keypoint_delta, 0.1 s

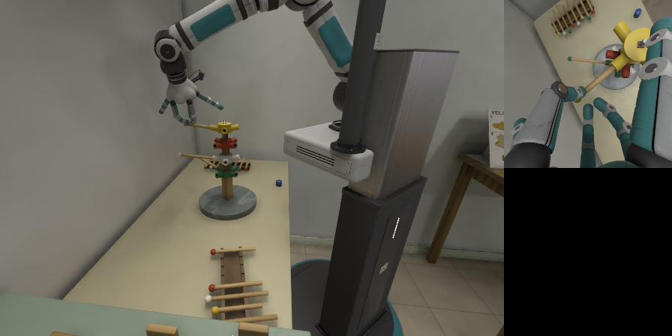R -225 194 876, 7 91 41, 1 41 -91, 19, tips 0 -18 146, 112 -37 130, 10 14 146, -10 14 146, -110 -36 131. Base. Camera 576, 0 41 91, 100 0 0

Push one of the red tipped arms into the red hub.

R494499482502503497510502488t500499500i500500500m500501500r500501500l498499498 B500500500
